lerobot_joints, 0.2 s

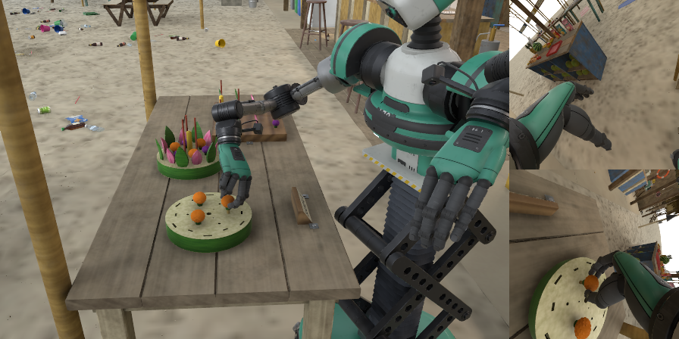R joints 41 46 -40 109 76 -73 -66, 475 -124 52, 36 -2 -93, -19 98 -10, 30, tips 15 24 124, 24 68 125, 7 69 125, -10 41 61, -21 40 56. L joints 83 113 -51 136 86 -79 47, 349 401 281, -1 0 -100, -94 -34 0, 96, tips 15 12 123, 21 -106 124, 4 -106 125, -13 -107 122, -28 -104 102. Torso joints 258. Base. Camera 788 764 612, -35 -82 -45, -92 40 0
{"right_j1.pos": 41.3, "right_j2.pos": 45.8, "right_j3.pos": -39.6, "right_j4.pos": 109.1, "right_j5.pos": 76.3, "right_j6.pos": -72.9, "right_j7.pos": -66.5, "right_grip.pos": 31, "right_thumb_x.pos": 14.7, "right_thumb_y.pos": 23.9, "right_thumb_z.pos": 124.0, "right_index_x.pos": 24.0, "right_index_y.pos": 68.4, "right_index_z.pos": 125.1, "right_middle_x.pos": 6.6, "right_middle_y.pos": 69.3, "right_middle_z.pos": 125.1, "right_ring_x.pos": -9.9, "right_ring_y.pos": 40.9, "right_ring_z.pos": 61.4, "right_little_x.pos": -21.5, "right_little_y.pos": 40.2, "right_little_z.pos": 55.8, "left_j1.pos": 82.9, "left_j2.pos": 113.3, "left_j3.pos": -51.4, "left_j4.pos": 136.0, "left_j5.pos": 86.1, "left_j6.pos": -78.6, "left_j7.pos": 46.8, "left_grip.pos": 100, "left_thumb_x.pos": 15.1, "left_thumb_y.pos": 12.0, "left_thumb_z.pos": 123.1, "left_index_x.pos": 21.1, "left_index_y.pos": -105.7, "left_index_z.pos": 124.2, "left_middle_x.pos": 4.0, "left_middle_y.pos": -106.2, "left_middle_z.pos": 125.3, "left_ring_x.pos": -12.5, "left_ring_y.pos": -106.9, "left_ring_z.pos": 121.5, "left_little_x.pos": -28.1, "left_little_y.pos": -104.4, "left_little_z.pos": 102.2, "t1.pos": 257.6, "forward.pos": 0.0, "left.pos": 0.0, "turn_left.pos": 0.0}

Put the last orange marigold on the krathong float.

{"right_j1.pos": 40.4, "right_j2.pos": 46.1, "right_j3.pos": -39.6, "right_j4.pos": 109.0, "right_j5.pos": 76.0, "right_j6.pos": -72.1, "right_j7.pos": -67.1, "right_grip.pos": 16, "right_thumb_x.pos": 15.4, "right_thumb_y.pos": 26.8, "right_thumb_z.pos": 123.6, "right_index_x.pos": 23.7, "right_index_y.pos": 67.5, "right_index_z.pos": 125.1, "right_middle_x.pos": 6.5, "right_middle_y.pos": 67.9, "right_middle_z.pos": 124.5, "right_ring_x.pos": -9.9, "right_ring_y.pos": 41.0, "right_ring_z.pos": 61.1, "right_little_x.pos": -21.1, "right_little_y.pos": 40.2, "right_little_z.pos": 55.9, "left_j1.pos": 82.9, "left_j2.pos": 113.4, "left_j3.pos": -51.4, "left_j4.pos": 136.0, "left_j5.pos": 86.1, "left_j6.pos": -78.6, "left_j7.pos": 46.8, "left_grip.pos": 100, "left_thumb_x.pos": 15.1, "left_thumb_y.pos": 12.0, "left_thumb_z.pos": 123.1, "left_index_x.pos": 21.1, "left_index_y.pos": -105.7, "left_index_z.pos": 124.2, "left_middle_x.pos": 4.0, "left_middle_y.pos": -106.2, "left_middle_z.pos": 125.3, "left_ring_x.pos": -12.5, "left_ring_y.pos": -106.9, "left_ring_z.pos": 121.5, "left_little_x.pos": -28.1, "left_little_y.pos": -104.4, "left_little_z.pos": 102.2, "t1.pos": 257.6, "forward.pos": 0.0, "left.pos": 0.1, "turn_left.pos": 0.0}
